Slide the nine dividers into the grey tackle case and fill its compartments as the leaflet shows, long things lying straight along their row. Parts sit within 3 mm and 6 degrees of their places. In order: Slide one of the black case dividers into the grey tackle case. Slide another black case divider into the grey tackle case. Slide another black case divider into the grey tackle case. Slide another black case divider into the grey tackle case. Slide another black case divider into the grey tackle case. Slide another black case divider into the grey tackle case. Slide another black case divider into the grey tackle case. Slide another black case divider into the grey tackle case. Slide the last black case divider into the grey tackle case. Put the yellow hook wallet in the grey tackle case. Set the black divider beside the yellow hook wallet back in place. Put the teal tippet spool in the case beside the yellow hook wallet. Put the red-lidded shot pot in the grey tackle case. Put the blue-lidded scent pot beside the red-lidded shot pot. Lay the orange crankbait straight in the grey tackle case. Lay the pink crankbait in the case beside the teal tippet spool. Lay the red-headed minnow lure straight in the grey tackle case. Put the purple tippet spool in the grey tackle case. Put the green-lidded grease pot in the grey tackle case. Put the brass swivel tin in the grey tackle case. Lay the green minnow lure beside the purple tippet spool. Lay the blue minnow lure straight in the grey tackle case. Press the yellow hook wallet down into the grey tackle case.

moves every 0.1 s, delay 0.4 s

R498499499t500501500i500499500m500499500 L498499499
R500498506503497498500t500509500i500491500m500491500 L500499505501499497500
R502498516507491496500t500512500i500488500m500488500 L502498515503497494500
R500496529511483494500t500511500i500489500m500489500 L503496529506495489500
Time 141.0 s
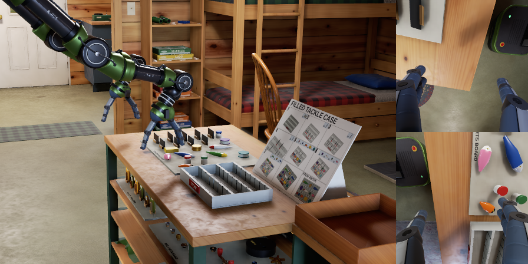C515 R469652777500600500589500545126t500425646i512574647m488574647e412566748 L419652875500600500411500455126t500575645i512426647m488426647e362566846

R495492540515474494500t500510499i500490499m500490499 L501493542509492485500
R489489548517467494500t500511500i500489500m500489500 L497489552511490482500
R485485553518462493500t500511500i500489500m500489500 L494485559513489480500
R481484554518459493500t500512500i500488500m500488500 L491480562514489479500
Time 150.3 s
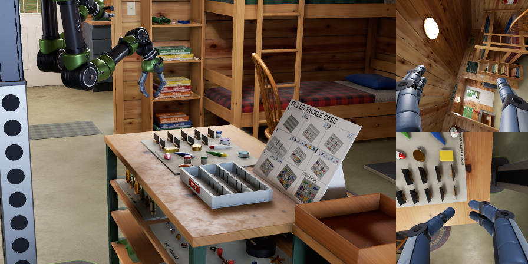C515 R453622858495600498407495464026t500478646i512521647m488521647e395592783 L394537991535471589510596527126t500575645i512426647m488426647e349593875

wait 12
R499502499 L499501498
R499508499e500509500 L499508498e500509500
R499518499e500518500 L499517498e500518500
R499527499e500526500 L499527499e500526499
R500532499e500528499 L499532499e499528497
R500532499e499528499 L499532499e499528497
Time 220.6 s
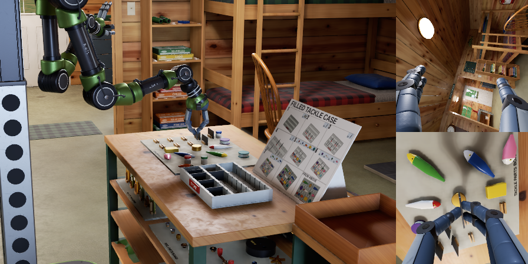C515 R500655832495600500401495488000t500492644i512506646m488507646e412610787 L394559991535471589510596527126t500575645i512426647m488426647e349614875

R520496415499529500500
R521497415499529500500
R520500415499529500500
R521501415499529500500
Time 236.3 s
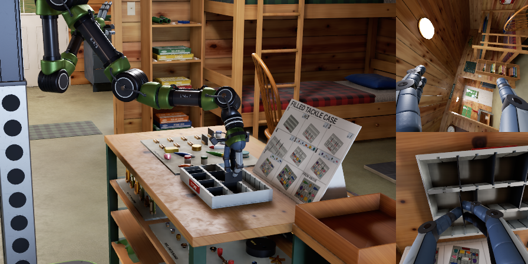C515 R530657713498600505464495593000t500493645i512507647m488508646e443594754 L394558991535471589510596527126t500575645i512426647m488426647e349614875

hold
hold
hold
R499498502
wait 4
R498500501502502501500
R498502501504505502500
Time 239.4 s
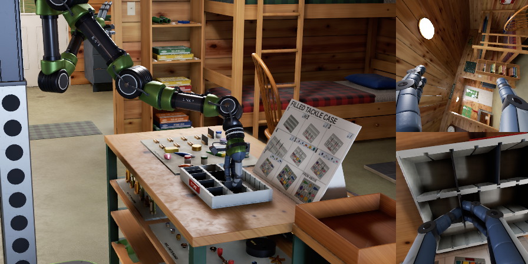C515 R530665713497599510470490595000t500493645i512507647m488508646e446591753 L394558991535471589510596527126t500575645i512426647m488426647e349614875

hold
hold
hold
hold
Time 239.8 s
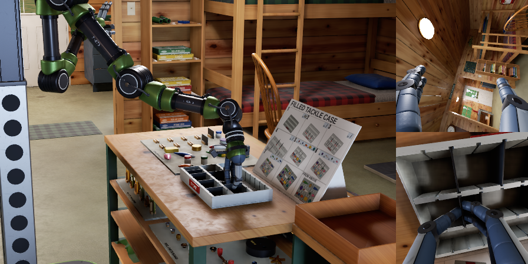C515 R530667713497599510470490595000t500493645i512506647m488508646e447591753 L394558991535471589510596527126t500575645i512426647m488426647e349614875

Rt500509496i500491496m500491496
R498500501t500499500i500499500m500499500
R498499501t500499500i500501500m500502500
R499498501t500498500i500503500m500503500
R499494501t500497500i500504500m500504500
R499489500t500493499i500510499m500508500
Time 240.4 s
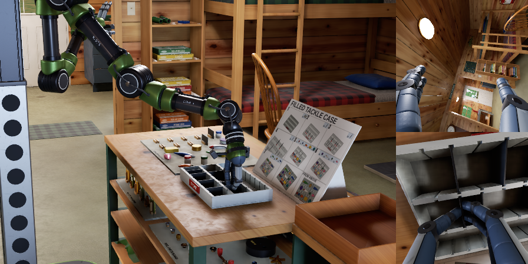C515 R530668713497599510470490595000t500493645i512506647m488508646e447591753 L394558991535471589510596527126t500575645i512426647m488426647e349614875

R499481500t500487500i500512500m500511501
R498476502500499500500t500490500i500510500m500508501
R497477512500496500500
R495482526500492500500m500502500
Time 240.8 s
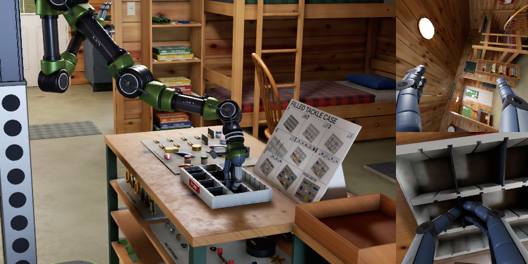C515 R530668713497599510470490595004t500489645i512509647m488511646e447591753 L394558991535471589510596527126t500575645i512426647m488426647e349614875

R492487546500485500500
R490489562500480500500
R488490574499476499500
R487490580499474499500
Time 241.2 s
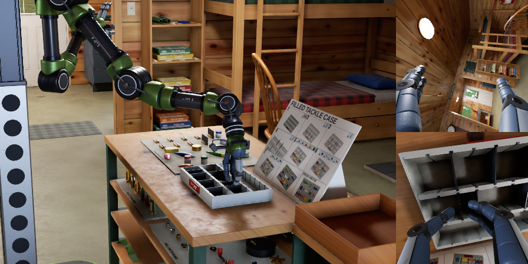C515 R530662714497599509469490594025t500478645i512520647m488520647e445593754 L394558991535471589510596527126t500575645i512426647m488426647e349614875

R486492583499473499500
R486492584500473500500
R486494584500473500500
R486495583500473500500
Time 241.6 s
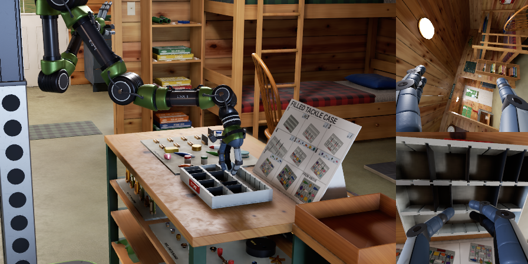C515 R527658731495600508451491587027t500477645i512521647m488521647e437600762 L394558991535471589510596527126t500575645i512426647m488426647e349614875

R486496584501472500500
R486497584501472500500
R487498584501473499500
R486500583500473499500
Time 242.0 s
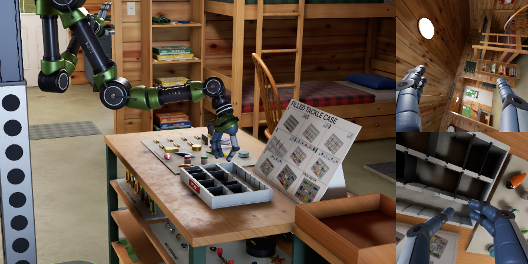C515 R523656758494600505428492569027t500477645i512521647m488521647e428605771 L394558991535471589510596527126t500575645i512426647m488426647e349614875

R487501583500473499500
R486502583501473499500
R487503584501473500500
R486504583501473500500
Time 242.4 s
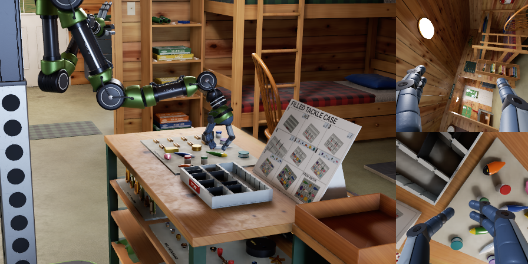C515 R519655785493600503410493543027t500477645i512521647m488521647e422607778 L394558991535471589510596527126t500575645i512426647m488426647e349614875

R487505584501472499500
R486506583501473499500
R487507581501473499500
R487507576501475499500
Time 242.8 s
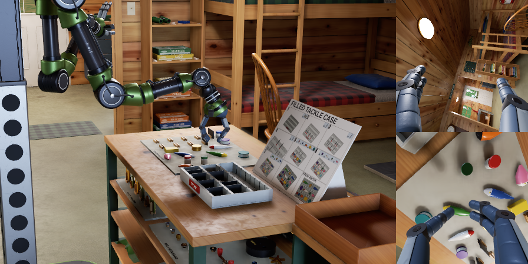C515 R515656812493600500401493514027t500477645i512521647m488521647e421607785 L394559991535471589510596527126t500575645i512426647m488426647e349614875

R489508564501479499500
R491508550501484499500
R494505530501490500500
R497502514
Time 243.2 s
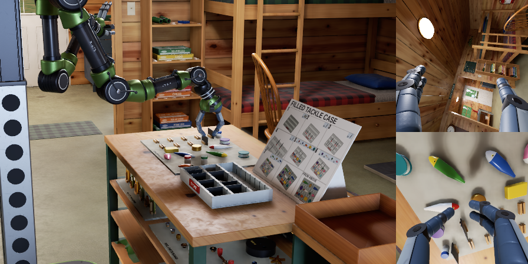C515 R512657836494600498401494487027t500477645i512521647m488521647e423605793 L394559991535471589510596527126t500575645i512426647m488426647e349614875

R499500504501498500500
hold
hold
hold
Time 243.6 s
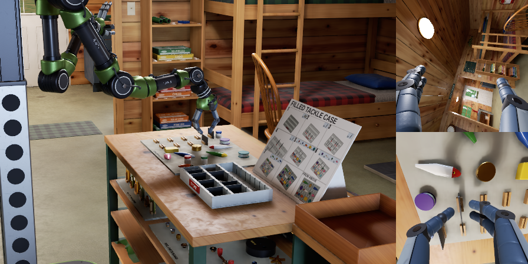C515 R509660857495600497407495464027t500477645i512521647m488521647e426602801 L394559992535471589510596527126t500575645i512426647m488426647e349614875

hold
R499500498
R499500497
hold
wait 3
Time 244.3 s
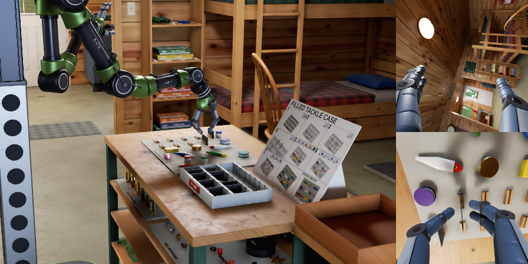C515 R509661859495600498408495462027t500477645i512521647m488521647e426601801 L394559991535471589510596527126t500575645i512426647m488426647e349614875

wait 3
R500506499t500504500i500495500m500495500
R500512500500501500500
R500517500t500504500i500495500m500495500
R500516501500502500500t500504500i500494500m500495500
R500513500t500504500i500495500m500495500
